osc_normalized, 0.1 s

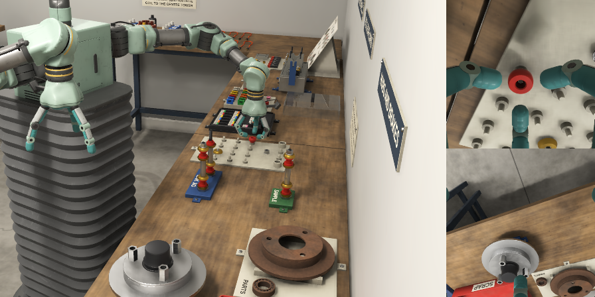R 383 -368 284, 0 0 -100, 55 84 0, 142, tips 0 -82 147, 71 41 147, -71 41 147. L 488 450 32, 0 0 -100, 97 -25 0, 41, tips 0 29 133, 25 -14 133, -24 -14 133. Base. Camera 1246 -1190 776, -43 81 -40, 87 49 3

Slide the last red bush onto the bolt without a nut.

[0.000, 0.000, 0.000, 0.000, 0.000, 0.000, -1.00, 0.000, 0.000, 0.000, 0.000, 0.000, 0.000, 0.000, 0.000, 0.000, -0.004, 0.000, -0.017, 0.000, 0.000, 0.000, 0.45, 0.000, -0.015, 0.000, -0.012, 0.006, 0.004, 0.013, 0.006, 0.000, 0.000, 0.000, 0.000]
